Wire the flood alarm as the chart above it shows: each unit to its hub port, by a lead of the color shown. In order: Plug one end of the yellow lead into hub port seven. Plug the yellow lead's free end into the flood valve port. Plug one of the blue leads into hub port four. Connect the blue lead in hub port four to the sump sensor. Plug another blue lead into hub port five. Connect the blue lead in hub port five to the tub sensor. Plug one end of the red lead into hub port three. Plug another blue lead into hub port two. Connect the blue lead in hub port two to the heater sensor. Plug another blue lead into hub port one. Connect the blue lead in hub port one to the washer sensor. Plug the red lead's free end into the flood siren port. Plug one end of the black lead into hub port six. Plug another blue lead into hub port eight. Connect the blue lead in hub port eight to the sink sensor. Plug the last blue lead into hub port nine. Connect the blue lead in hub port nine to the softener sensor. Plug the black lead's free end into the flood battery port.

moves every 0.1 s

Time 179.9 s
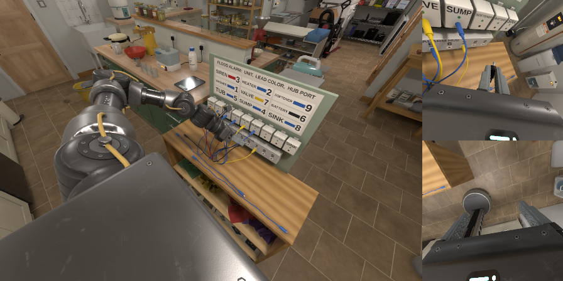C547 R626578216500600500567500425110e612489157 L533628369580558489518458411011e419564367 E548547

L473520538490483497500
L481533529491482496500
L491544519491482496500
L500551511491482496500e516526503
L510551507491482495500
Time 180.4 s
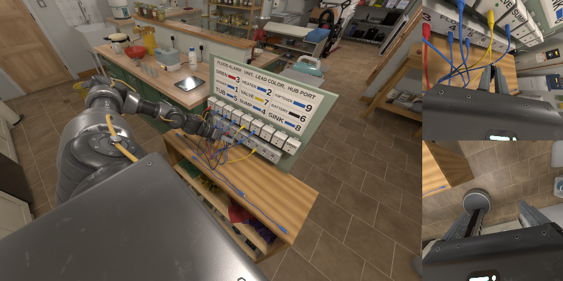C547 R627577216500600500567500425110e612489157 L525644382585553504539443428011e417569365 E548547

L522547507492482494500
L533539509492482494500
L541531511493483494500
L539522513495486495500
L532512514497492497500
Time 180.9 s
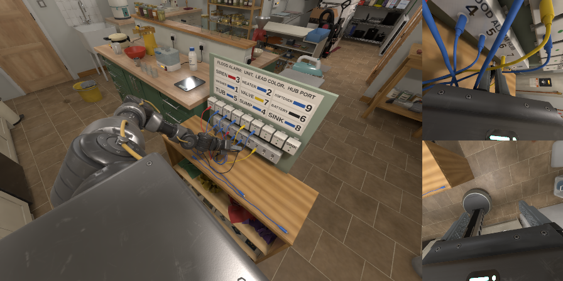C547 R626578216500600500567500425110e612489157 L539662387586546521550430449011e433588366 E548547

L519505511499496499500
L509500506
hold
hold
hold
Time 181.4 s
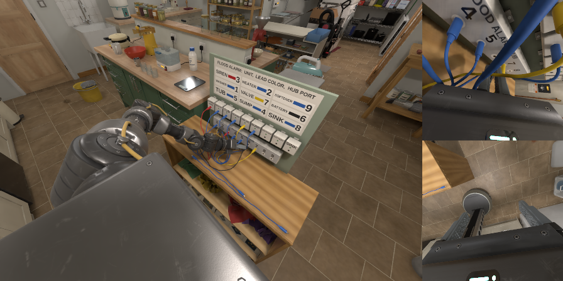C547 R626578216500600500567500425110e612489157 L544663390586546524551429451011e438591366 E548547

hold
L500501500498503502500
L500501500495507504500
L500500500493510507500
L501500500492511508500
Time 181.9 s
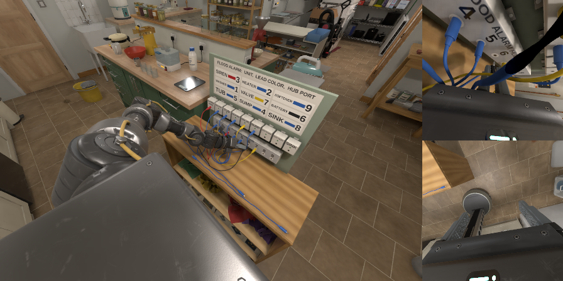C547 R626578216500600500567500425110e612489157 L544664390585551515551429451011e438588367 E548547

L501500500492511508500
L501500501493509506500
L503500503496506504500
L505500505
L507500507
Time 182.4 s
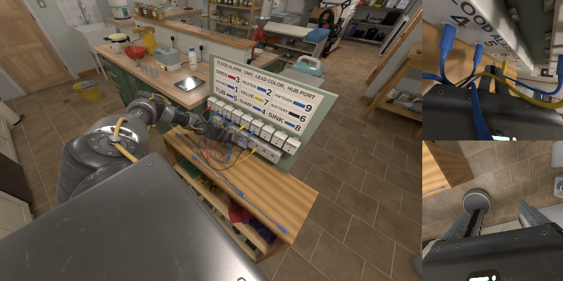C547 R626578216500600500567500425110e612489157 L545664391581559500551429451011e443584370 E548547

L507499507
L507499507
L506500506
L505500506
L505500505
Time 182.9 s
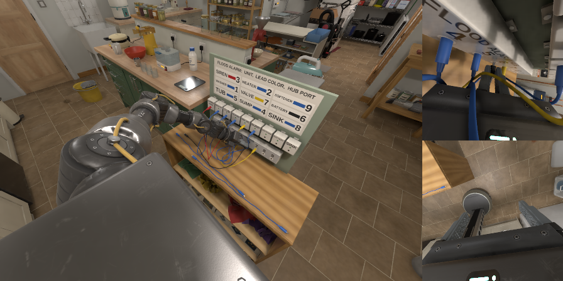C547 R627578216500600500567500425110e612489157 L548664394581559499551429451011e446585370 E548547

L505500505
hold
hold
hold
L505500506
L508500508
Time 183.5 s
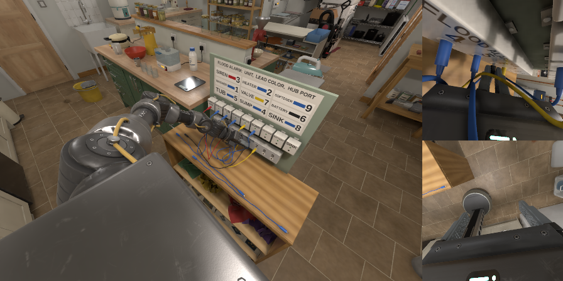C547 R627578216500600500567500425110e612489158 L549664394581559499551429451011e447585371 E548547

L509500510
L510500512
L510499512
L509499512
L507499510
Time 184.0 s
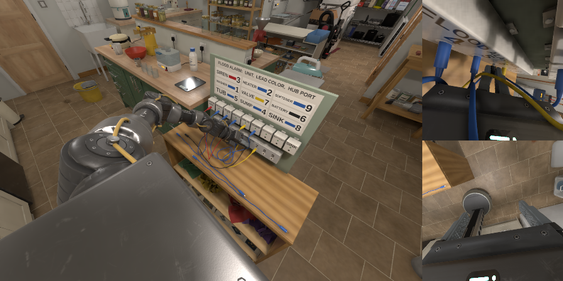C547 R627577216500600500567500425110e613489158 L550664395580559497551429451011e450585371 E548547

L505499507
L503499505
L502499503
hold
R501500501 L502499503
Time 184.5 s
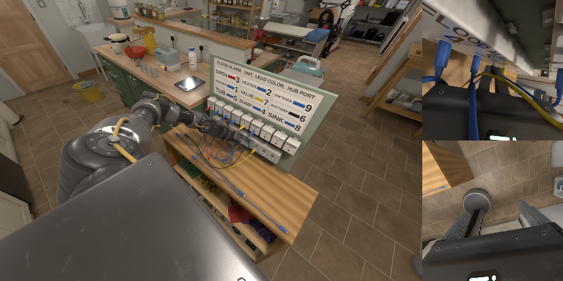C547 R627577216500600500567500425110e612489157 L549664394581559499551429451011e447585370 E548547

hold
hold
L501498504502496498500
L500497504505493496500e492502498
L500497504507490493500e489505496
R500500501 L500497504508490492500e489510494
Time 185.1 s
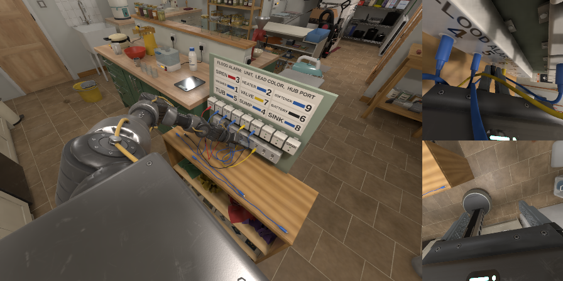C547 R627578216500600500567500425110e612489157 L548664394584554510551429451011e445586370 E548547

L499497504508489492500e490512493
L499497504507490493500
L500497504505493495500
L502498504503496497500
R500500500
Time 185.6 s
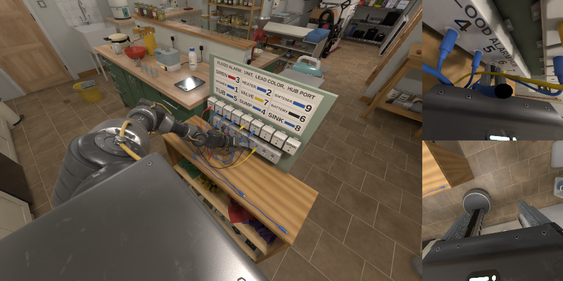C547 R627578216500600500567500425110e612489158 L548664394586546522551429451011e442591367 E548547

hold
hold
hold
L500497504500500500500
L499497504499501501500
L499496504499502501500
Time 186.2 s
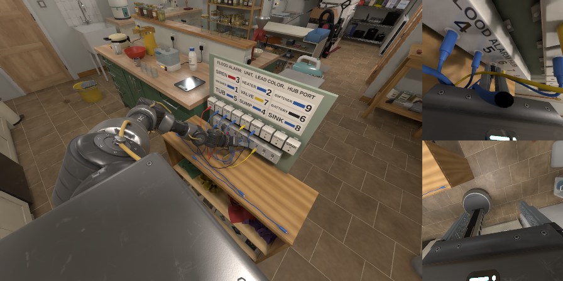C547 R626578216500600500567500425110e612489157 L548663394585548520551429451011e441590367 E548547

L500497504499501501500
L501497504
L502498505
L503498505
hold
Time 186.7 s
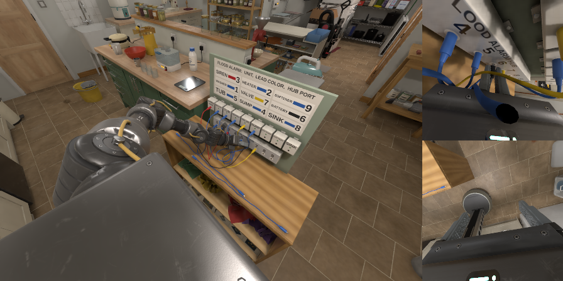C547 R627578216500600500567500425110e612489158 L548663394585549518551429451011e442589368 E548547

hold
L507499508
L510500511
L510499511
hold
L504499506
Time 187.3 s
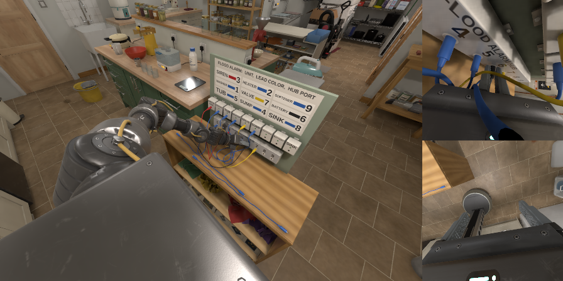C547 R627578216500600500567500425110e613489158 L550663396585550517551429451011e444589369 E548547

L502499503
L500500501
L499500499
hold
hold
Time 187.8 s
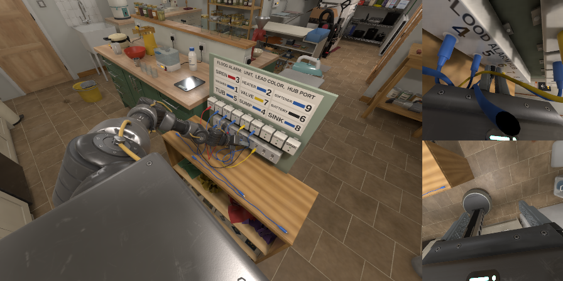C547 R626578216500600500567500425110e612489157 L548663395585549519551429451011e442589367 E548547

R500500500 L499500499500500500510
L499500499500500500508
hold
hold
L498499500
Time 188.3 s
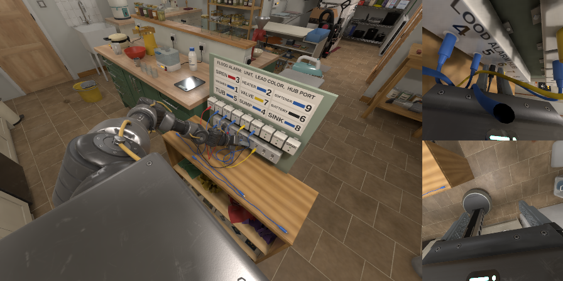C547 R627578216500600500567500425110e612489157 L548663395585549520551429451019e442590367 E548547

L492495499
L483490497
L469483493
L458476490
L450472488
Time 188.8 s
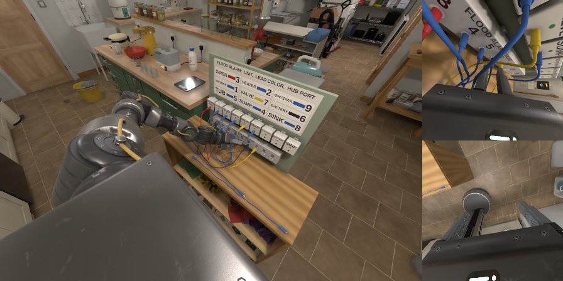C547 R627578216500600500567500425110e612489157 L535656392585549520552429452019e431583367 E548547

L449471486
R500500499 L451472480501502500500
L457475471502504501488
L468481458503508502500
L480486447505511503500
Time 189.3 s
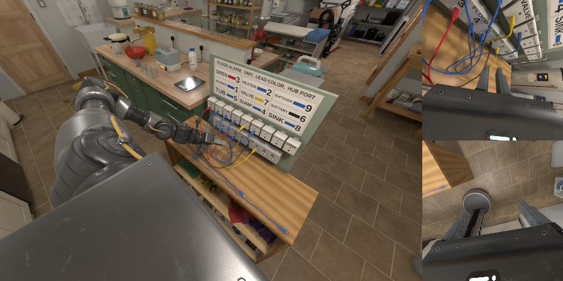C547 R627578216500600500567500425110e612489157 L514644378585550516550432446008e410568361 E548547

L499492443507514504500
L514498446508516505500
L524505451509519505500
L524510460509519505500
L521514465510519504500e521514510
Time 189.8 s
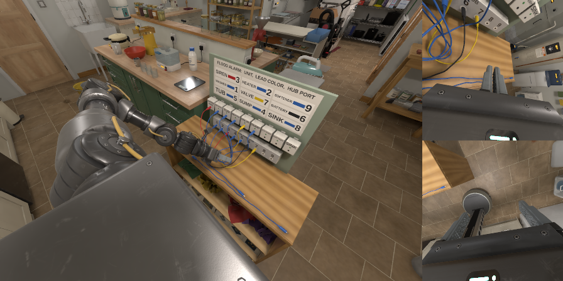C547 R626578216500600500567500425110e612489157 L521645354583556500536446424004e411570362 E548547

L517516469510519504500
L513519472510519503500
L510521475510518502500
L507522479510518502500
L506523483511518501500
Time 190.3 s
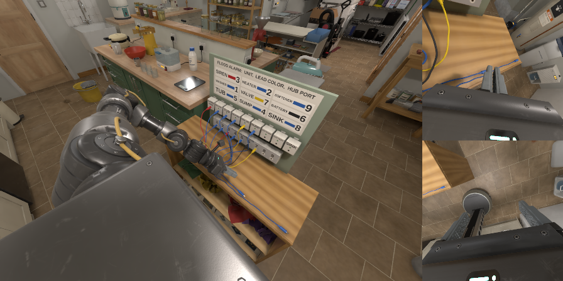C547 R627578216500600500567500425110e612489157 L527655341578560485511462408004e421577365 E548547

L507522487511518500500
L507523489510518500500
L508522493510518500500
L508523496510518499500
L508523497511519498500
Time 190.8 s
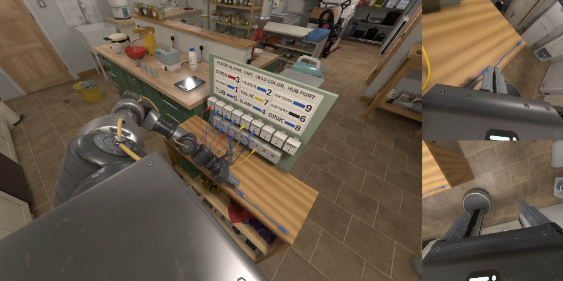C547 R627578216500600500567500425110e612489157 L531666337572563472481479404004e430583367 E548547

L508523498511518497500
L509522498510518496500e524509503
L508522498509518496500
L508520498509517496500
L507518498508515496523
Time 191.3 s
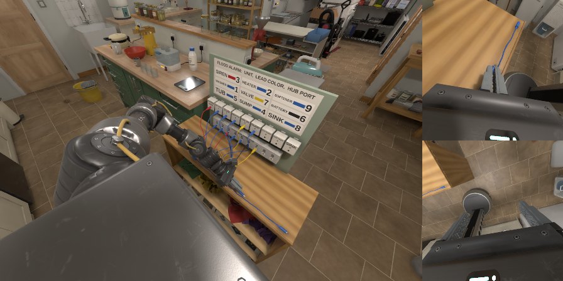C547 R627578216500600500567500425110e612489157 L535677336566564462452497412004e442588368 E548547

L504511499
L501504500502503499500
hold
hold
hold
L501500500
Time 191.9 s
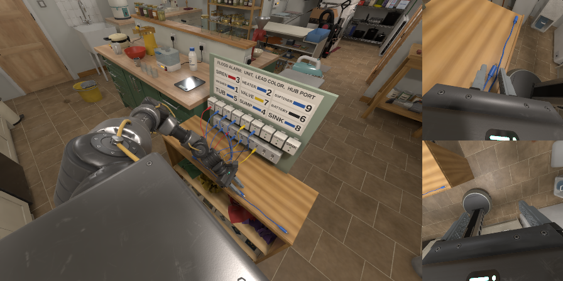C547 R627578216500600500567500425110e612489157 L535679336565564460448500415027e445590368 E548547

hold
hold
hold
L501502499500508500494
L502504498500515500500
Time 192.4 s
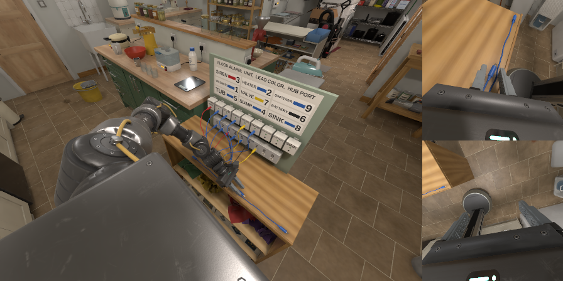C547 R627578216500600500567500425110e612489157 L536680336563564456442501418023e446590368 E548547

L504507497500513500500
L503510496
L501509496
L500507498
hold
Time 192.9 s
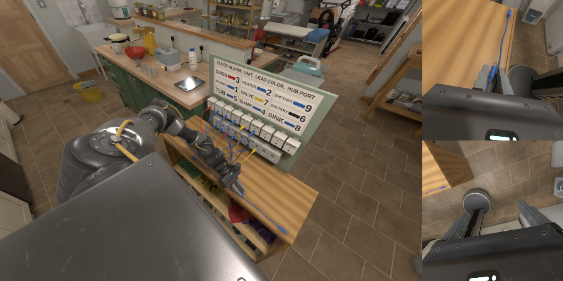C547 R627578216500600500567500425110e612489157 L537683335559564451436500423021e452591368 E548547

L500504499
L500504499500500501479
hold
hold
hold
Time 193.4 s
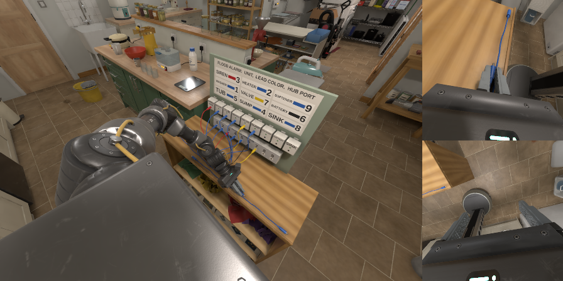C547 R627578216500600500567500425110e612489158 L537683334559564450436499424011e452592368 E548547

L501502502
L500495504501498500500
L497485506501496500500
L493471508500491501500
L489461509498485501500
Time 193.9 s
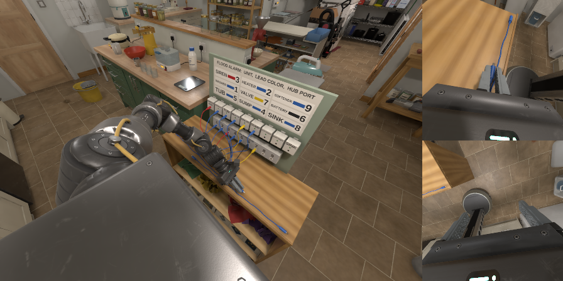C547 R626578216500600500567500425110e612489157 L535675336562565456442499418011e446588368 E548547

L489458511497481501500
L491457512497479501500
L497457512496480501500
L501457511496480501500
L505458511495480501500
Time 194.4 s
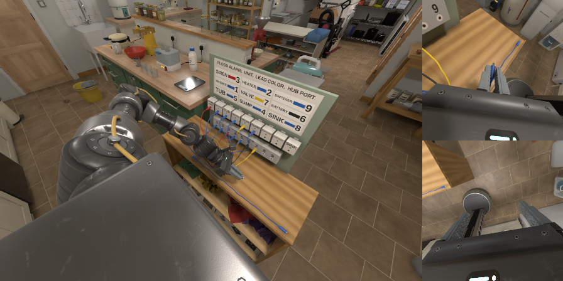C547 R627578216500600500567500425110e612489157 L533654342573564475474493404011e430577369 E548547

L505457511495479501500e485481500
L504458512495480501500e488480501
L504460514495480500500
L504473519494481500500
L505488523493481499500
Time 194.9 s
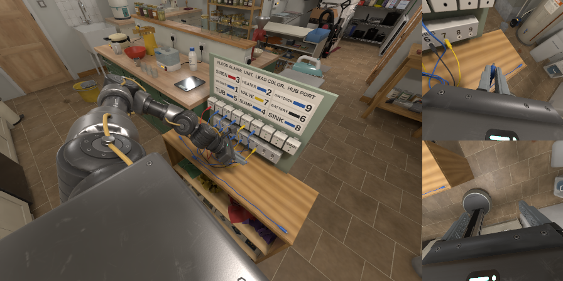C547 R627578216500600500567500425110e612489157 L535637350577564495508483402011e424569369 E548547

L509507526493481499500
L512521526493480498500
L515530524492480498500
L517532521492481497500
L520530518492481497500
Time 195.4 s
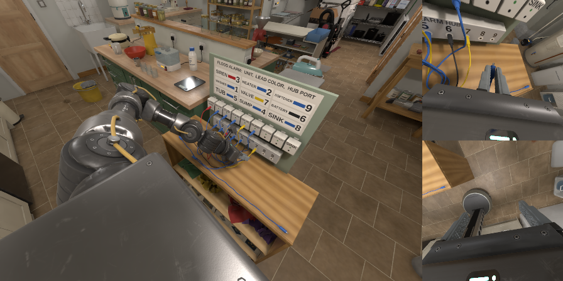C547 R627578216500600500567500425110e612489157 L542648361578561512537469412011e430576369 E548547

L522529517492481496500
L524526516492481495500e528527498
L527525515492481494500e530528496
L530523514493482494500e532529494
L530521514494483494500e531528493
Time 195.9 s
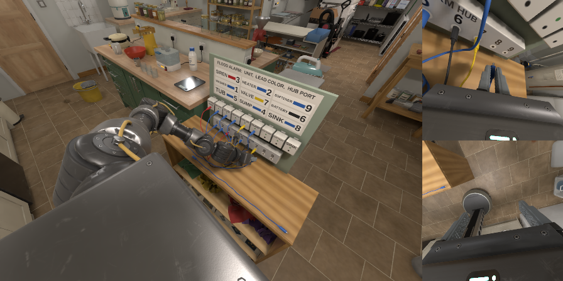C547 R627578216500600500567500425110e612489157 L555660369577557528559454433011e444590367 E548547

L525515515496488496500
L519508514498494497500
L511502509499498499500
L504501504
hold
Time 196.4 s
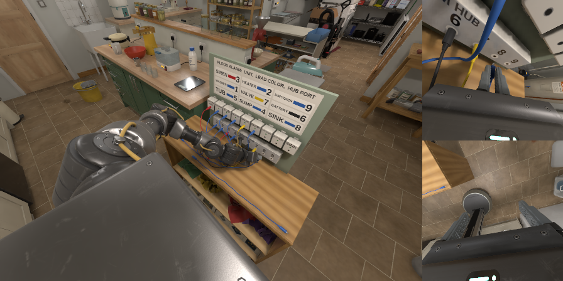C547 R627577216500600500567500425110e612489157 L561663374576556533562450440011e452595366 E548547

hold
hold
L503499502
L505499505
L507499508
L507500508
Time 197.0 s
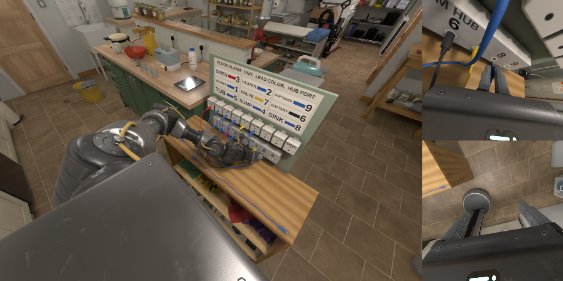C547 R627577216500600500567500425110e612489157 L563663375576556533562450440011e453595366 E548547

L508499509
L508500508
L508500508
L509500509
L509500510
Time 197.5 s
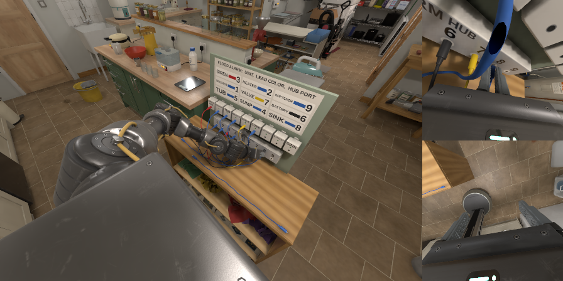C547 R627577216500600500567500425110e613489158 L566663379576556532562450440011e457595367 E548547

L510500511
L508499509
hold
L504499506
L502499503
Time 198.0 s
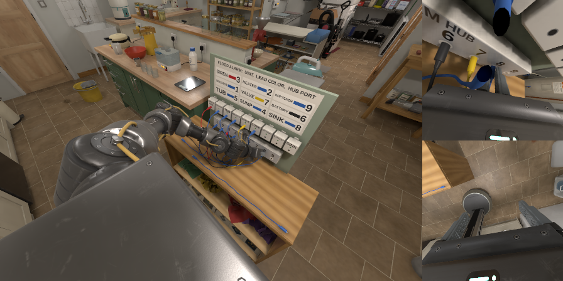C547 R627577216500600500567500425110e613489158 L567663379576557531562450440011e457594367 E548547

L500499501
L499499499
hold
R499500500 L499499499
hold
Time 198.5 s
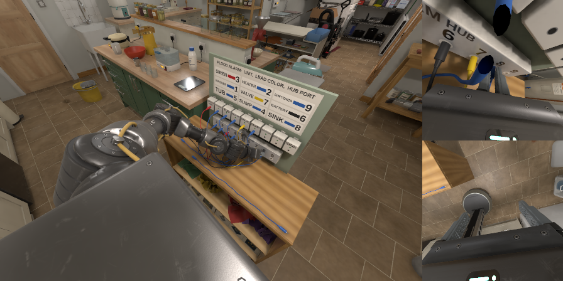C547 R626577216500600500567500425110e612489157 L566663378576556533563450440011e456595366 E548547

hold
R500499500 L498499500
L498499500500500500510
L498499500500499500508
R499500499
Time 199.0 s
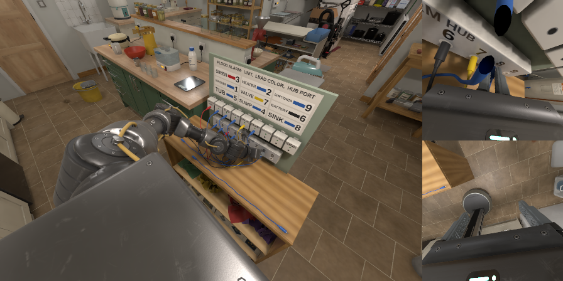C547 R626577216500600500567500425110e612489157 L566663378576556533563450440011e456595366 E548547

hold
hold
hold
hold
L500500499
R500500499 L497498497
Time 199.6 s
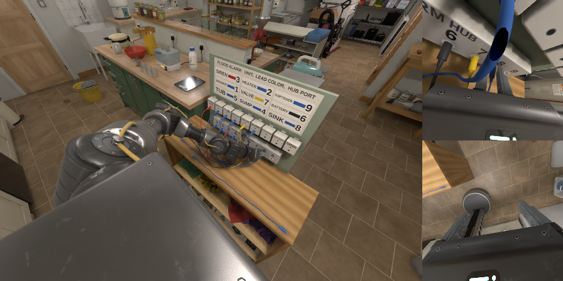C547 R626577216500600500567500425110e612489157 L566663379576556533563450440019e456595366 E548547

L491493494
L479485491
L467476486
L458470483
R499499500 L454467480e456474502
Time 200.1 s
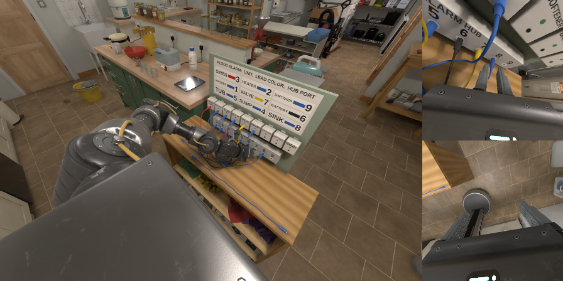C547 R626578216500600500567500425110e612489157 L554654373576556534563450441019e443590368 E548547

L453469482500500500488
L451472485501497500500
L446480490501494501500
L441488496501490501500
L439494505501487502500
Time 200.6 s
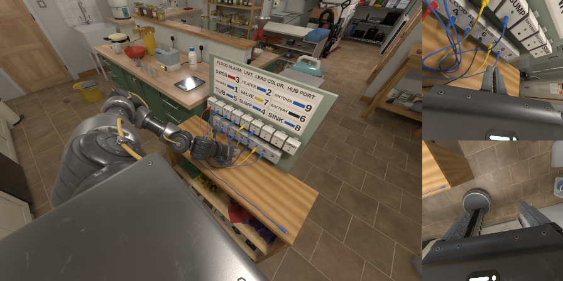C547 R626578216500600500567500425110e612489157 L528643367572556540568451445004e421579365 E548547

L439499513502485502500
L441500523503484503500
L443501530503484504500
L446501537503484505500
L448503540503484506500
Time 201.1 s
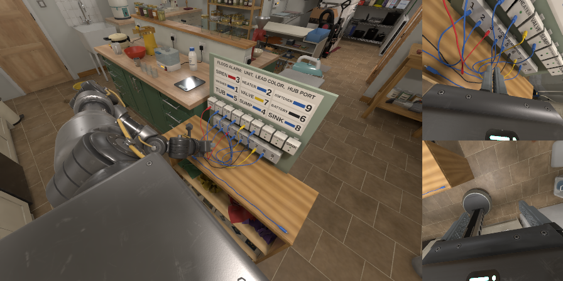C547 R627578216500600500567500425110e612489157 L499642378556558559583458463004e407570359 E548547

L451506543502483507500
L454508544502483507500
L454511545502483508500
L454514544502484509500
L454519540501484509500
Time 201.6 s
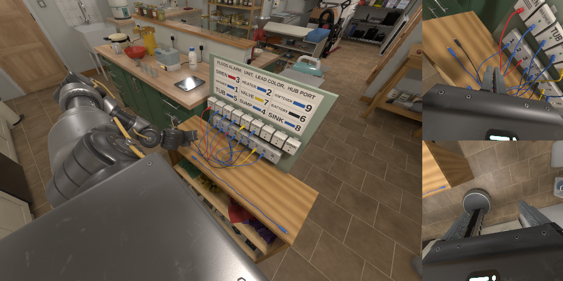C547 R627578216500600500567500425110e612489157 L476647400531561573594470486004e402562357 E548547

L452525536501484510500
L458532531500484511500
L465540529499483512500e521522511
L476546527498483513500
L487550525498484513500
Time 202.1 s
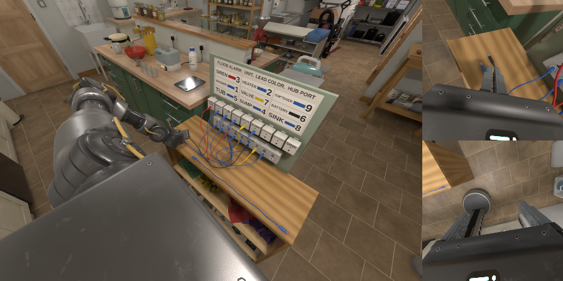C547 R627577216500600500567500425110e612489157 L457664416498564577598487513004e410570361 E548547

L495546519498487511500
L499536514498490508500
L500522508498494505527
hold
L500502499500499501500
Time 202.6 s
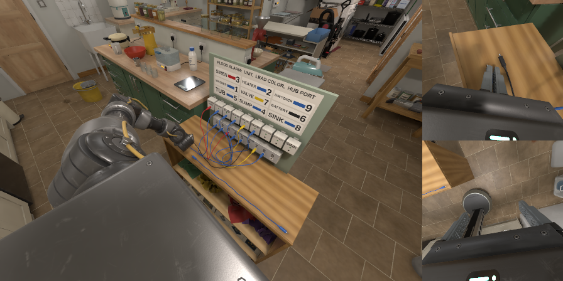C547 R627578216500600500567500425110e612489157 L456679423479564574596500528007e422584363 E548547

L500500499
hold
hold
hold
hold
